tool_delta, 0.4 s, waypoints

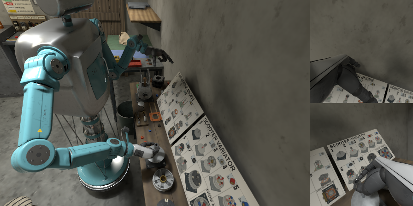R 40 698 464, 53 51 68, 79 1 -61, 8, tips 16 31 124, 16 62 125, 7 45 63. L 75 432 843, 43 40 -81, -87 -5 -49, 72, tips 15 12 123, 16 -105 124, 6 -44 74. Base. Camera 836, 4 66 75, 100 -6 0

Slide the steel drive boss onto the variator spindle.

R473500516500500500492t501512497i502488496m500500501 L500500500500500500501t500500500i500500500m500500500 B500500500
